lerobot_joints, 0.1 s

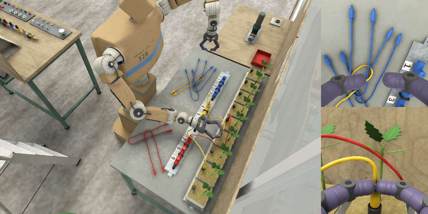R joints 38 11 -57 57 31 -5 130, 672 -160 987, 99 17 1, 17 -99 0, 0, tips 0 -7 130, 0 9 132. L joints 121 49 -116 118 -77 12 -3, 360 329 1034, 7 0 -100, 94 35 7, 18, tips 0 17 130, 0 -17 131. Torso joints 560. Base. Camera 634 -775 2083, -27 45 -85, 86 51 0
{"right_j1.pos": 37.9, "right_j2.pos": 11.4, "right_j3.pos": -56.7, "right_j4.pos": 56.9, "right_j5.pos": 30.7, "right_j6.pos": -5.0, "right_j7.pos": 130.1, "right_grip.pos": 0, "right_thumb_x.pos": 0.0, "right_thumb_y.pos": -7.2, "right_thumb_z.pos": 130.2, "right_index_x.pos": 0.0, "right_index_y.pos": 8.9, "right_index_z.pos": 132.0, "left_j1.pos": 120.6, "left_j2.pos": 49.0, "left_j3.pos": -115.8, "left_j4.pos": 118.3, "left_j5.pos": -77.3, "left_j6.pos": 11.9, "left_j7.pos": -2.9, "left_grip.pos": 14, "left_thumb_x.pos": 0.0, "left_thumb_y.pos": 17.5, "left_thumb_z.pos": 130.1, "left_index_x.pos": 0.0, "left_index_y.pos": -17.2, "left_index_z.pos": 130.5, "t1.pos": 559.5, "forward.pos": 0.0, "left.pos": 0.0, "turn_left.pos": 0.0}

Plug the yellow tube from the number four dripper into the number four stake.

{"right_j1.pos": 37.8, "right_j2.pos": 11.8, "right_j3.pos": -56.6, "right_j4.pos": 58.0, "right_j5.pos": 30.6, "right_j6.pos": -5.7, "right_j7.pos": 129.7, "right_grip.pos": 0, "right_thumb_x.pos": 0.0, "right_thumb_y.pos": 18.4, "right_thumb_z.pos": 105.3, "right_index_x.pos": 0.0, "right_index_y.pos": -29.3, "right_index_z.pos": 89.8, "left_j1.pos": 120.9, "left_j2.pos": 49.3, "left_j3.pos": -115.8, "left_j4.pos": 118.9, "left_j5.pos": -77.4, "left_j6.pos": 11.8, "left_j7.pos": -2.7, "left_grip.pos": 15, "left_thumb_x.pos": 0.0, "left_thumb_y.pos": 17.4, "left_thumb_z.pos": 130.1, "left_index_x.pos": 0.0, "left_index_y.pos": -17.4, "left_index_z.pos": 131.0, "t1.pos": 559.6, "forward.pos": 0.0, "left.pos": 0.1, "turn_left.pos": 0.0}
